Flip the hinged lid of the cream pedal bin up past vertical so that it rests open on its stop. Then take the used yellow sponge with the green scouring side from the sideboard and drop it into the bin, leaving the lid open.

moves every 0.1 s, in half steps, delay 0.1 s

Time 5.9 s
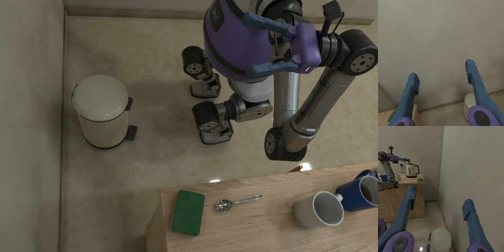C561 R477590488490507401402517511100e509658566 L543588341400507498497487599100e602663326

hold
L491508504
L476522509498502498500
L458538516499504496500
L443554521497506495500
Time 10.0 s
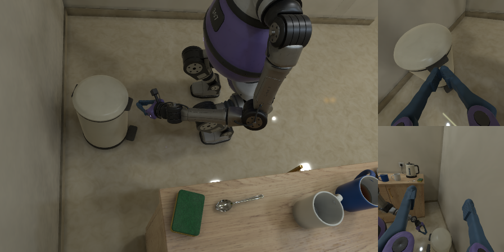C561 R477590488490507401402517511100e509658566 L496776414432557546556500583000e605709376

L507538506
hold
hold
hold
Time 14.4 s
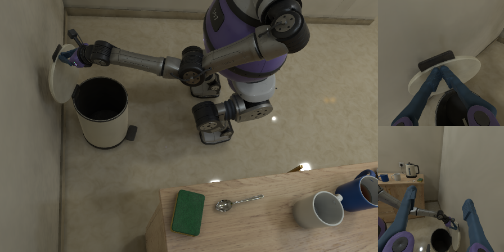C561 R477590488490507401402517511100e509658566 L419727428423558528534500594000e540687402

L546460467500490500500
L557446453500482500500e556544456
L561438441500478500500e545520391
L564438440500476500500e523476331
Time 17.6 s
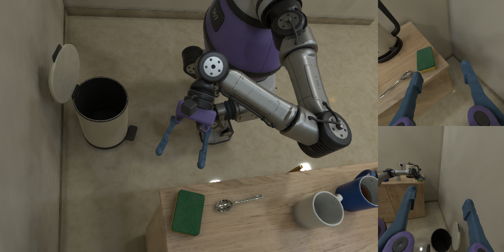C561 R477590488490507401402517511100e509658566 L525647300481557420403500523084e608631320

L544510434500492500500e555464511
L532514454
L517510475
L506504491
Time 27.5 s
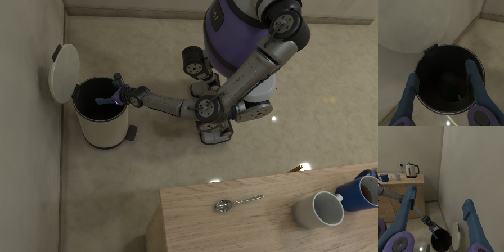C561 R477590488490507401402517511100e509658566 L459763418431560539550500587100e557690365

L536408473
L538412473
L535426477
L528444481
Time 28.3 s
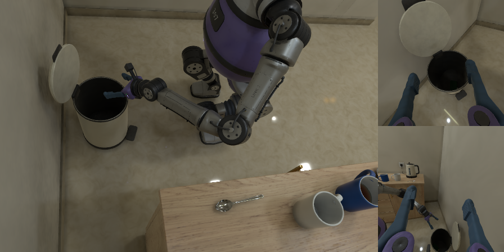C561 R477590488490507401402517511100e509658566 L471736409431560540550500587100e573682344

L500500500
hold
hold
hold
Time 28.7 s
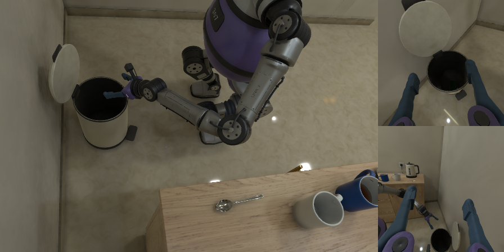C561 R477590488490507401402517511100e509658566 L471736409431560540550500587100e572682344

hold
hold
hold
hold
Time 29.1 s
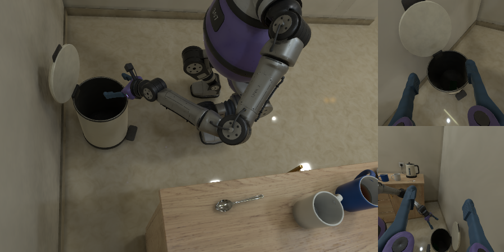C561 R477590488490507401402517511100e509658566 L471736409431560540550500587100e572682344

done
